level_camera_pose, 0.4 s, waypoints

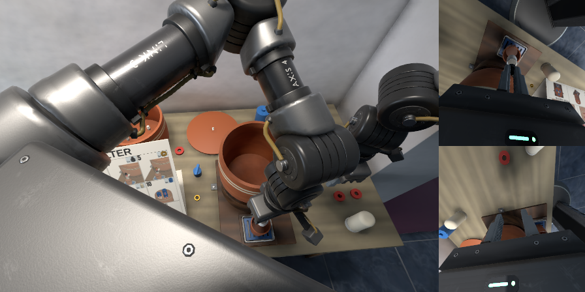R 295 524 244, 0 100 0, 7 0 -100, 39. L 119 532 140, 0 100 0, -94 0 -34, 9. Base. Head 26 57. Camera 717, 0 84 54, 100 0 0
R574631311500600500507500400039 L530633285500600500406500466009 B500500500 E500500

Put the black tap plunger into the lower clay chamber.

L530638285500600500406500466007
